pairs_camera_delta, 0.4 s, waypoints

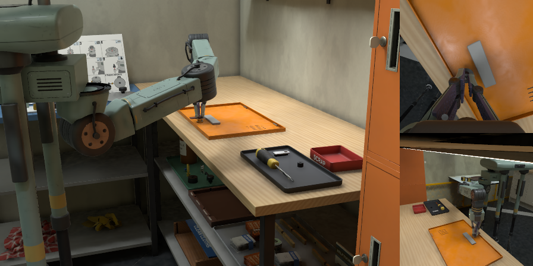R 1 -79 1784, 3 96 29, 99 2 -14, 6. Base. Camera 482, -2 -96 -29

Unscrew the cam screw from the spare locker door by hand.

position x=-1 y=+0 z=+1 rotation rx=+0.0 ry=+0.5 rz=+0.1 grip=+11 | base forward=+0 left=+0 turn_left=+0.0
